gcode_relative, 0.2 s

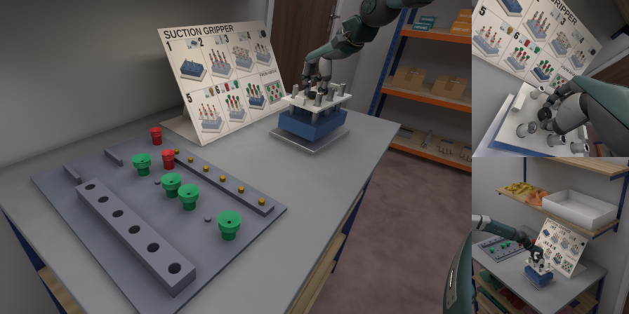R 558 -134 135, 0 0 -100, 96 -29 0, 9, tips 9 29 125, 22 61 125, 6 45 70. Base. Camera 224 507 365, 57 -62 -54, -71 -70 5

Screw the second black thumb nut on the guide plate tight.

G91 G1 X0.0 Y0.0 Z0.0 A0.0 B0.0 C0.0 S0.0
M100 (thumb) 1.4 0.7 -1.0
M100 (index) -1.0 0.2 -0.1
